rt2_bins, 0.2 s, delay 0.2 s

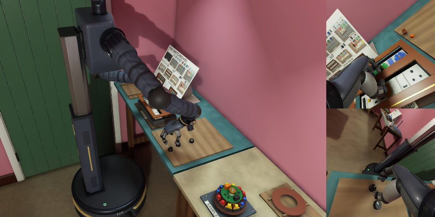R 275 -404 870, 0 0 -100, -89 46 0, 36, tips 15 21 124, 23 72 126, 6 72 125, -10 40 66, -21 39 60. L 347 -46 868, -1 -2 -100, -100 0 1, 12, tips 17 -28 107, 17 -64 108, 6 -45 63, -10 -42 56, -22 -42 51. Base. Camera -242 -1384 1853, 35 74 -57, 91 -41 3

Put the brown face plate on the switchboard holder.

0 128 128 128 128 128 128 158 128 128 128 128 128 128 128 128 128 128 128 128 128 128 128 128 126 123 133 132 127 255 128 128 128 128 128 128 128 128 128 128 128 128 128 128 128 128 128 128
